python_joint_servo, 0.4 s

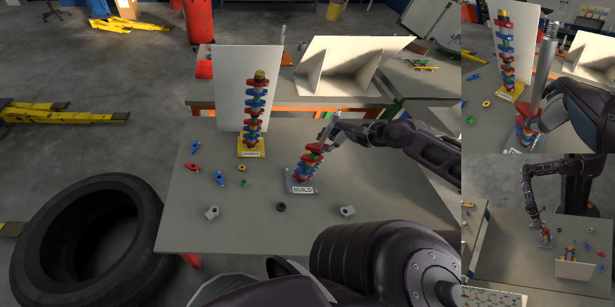R joints 107 119 -118 108 95 -35 21, 331 -470 950, 24 44 -86, 88 -48 0, 24, tips 13 14 105, 13 64 105, 6 37 54, -9 36 48, -18 35 43. Torso joints 690. Base. Head -28 52. Camera 116 -39 1404, 54 -29 -79, -47 -88 0
arm.servo_j([1.859, 2.082, -2.062, 1.883, 1.653, -0.617, 0.361])
arm.gripper.move(0.024)
arm.move_thumb(0.013, 0.014, 0.105)
arm.move_index(0.013, 0.064, 0.105)
arm.move_middle(0.006, 0.037, 0.054)
arm.move_ring(-0.009, 0.036, 0.048)
arm.move_little(-0.018, 0.035, 0.043)
torso.move(0.690)
base.move(0.000, 0.000, 0.000)
head.move(-0.489, 0.908)

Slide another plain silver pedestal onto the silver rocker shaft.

arm.servo_j([1.857, 2.076, -1.932, 1.777, 1.757, -0.742, 0.282])
arm.gripper.move(0.052)
arm.move_thumb(0.013, -0.004, 0.104)
arm.move_index(0.013, 0.082, 0.105)
arm.move_middle(0.005, 0.037, 0.061)
arm.move_ring(-0.009, 0.034, 0.053)
arm.move_little(-0.018, 0.033, 0.047)
head.move(-0.488, 0.908)
